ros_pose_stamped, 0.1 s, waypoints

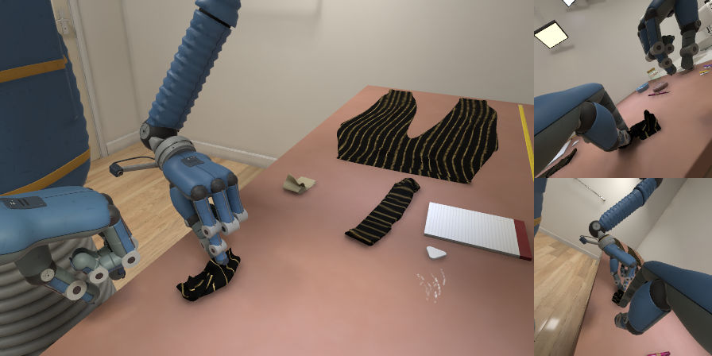R 521 -123 116, 7 26 -96, 25 93 27, 7, tips 26 52 198, 29 98 200, 10 70 120, -18 65 106. L 586 88 44, 49 -20 -85, -79 31 -53, 0, tips 26 -61 198, 30 -84 200, 11 -70 105, -18 -66 94. Camera 952 -403 521, -42 78 -46, 88 47 0
right_pose: {position: {x: 0.5209, y: -0.1226, z: 0.1157}, orientation: {x: 0.130, y: 0.982, z: 0.133, w: 0.019}}
right_gripper: {position: 0.0066}
right_thumb: {thumb_x: 0.0264, thumb_y: 0.0515, thumb_z: 0.1982}
right_index: {index_x: 0.0288, index_y: 0.0979, index_z: 0.2003}
right_middle: {middle_x: 0.0103, middle_y: 0.0702, middle_z: 0.1200}
right_ring: {ring_x: -0.0183, ring_y: 0.0647, ring_z: 0.1062}
left_pose: {position: {x: 0.5865, y: 0.0884, z: 0.0437}, orientation: {x: -0.539, y: 0.796, z: -0.229, w: 0.154}}
left_gripper: {position: 0.0000}
left_thumb: {thumb_x: 0.0259, thumb_y: -0.0606, thumb_z: 0.1984}
left_index: {index_x: 0.0305, index_y: -0.0839, index_z: 0.2005}
left_middle: {middle_x: 0.0109, middle_y: -0.0697, middle_z: 0.1053}
left_ring: {ring_x: -0.0184, ring_y: -0.0661, ring_z: 0.0935}

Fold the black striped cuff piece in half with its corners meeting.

right_pose: {position: {x: 0.5213, y: -0.1220, z: 0.1157}, orientation: {x: 0.130, y: 0.983, z: 0.132, w: 0.019}}
right_gripper: {position: 0.0074}
right_thumb: {thumb_x: 0.0259, thumb_y: 0.0514, thumb_z: 0.1980}
right_index: {index_x: 0.0288, index_y: 0.0984, index_z: 0.1999}
right_middle: {middle_x: 0.0102, middle_y: 0.0702, middle_z: 0.1201}
right_ring: {ring_x: -0.0182, ring_y: 0.0647, ring_z: 0.1063}
left_pose: {position: {x: 0.5874, y: 0.0984, z: 0.0414}, orientation: {x: -0.539, y: 0.796, z: -0.229, w: 0.154}}
left_gripper: {position: 0.0008}
left_thumb: {thumb_x: 0.0275, thumb_y: -0.0763, thumb_z: 0.1937}
left_index: {index_x: 0.0329, index_y: -0.0678, index_z: 0.1948}
left_middle: {middle_x: 0.0109, middle_y: -0.0714, middle_z: 0.1016}
left_ring: {ring_x: -0.0184, ring_y: -0.0688, ring_z: 0.0900}
